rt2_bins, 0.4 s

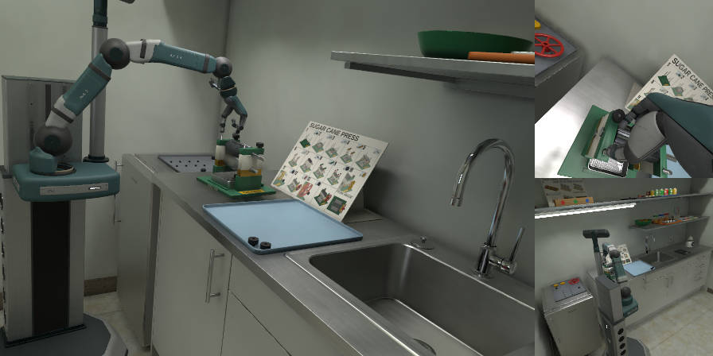R 204 577 1110, -7 -24 -97, 26 93 -25, 21, tips 15 19 125, 16 67 124, 6 43 74. Base. Camera 1587 -318 1371, -76 60 -25, 59 80 12

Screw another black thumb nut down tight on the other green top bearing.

0 126 140 132 150 120 130 183 128 128 128 128 127 128 128 128 128 128 128 128
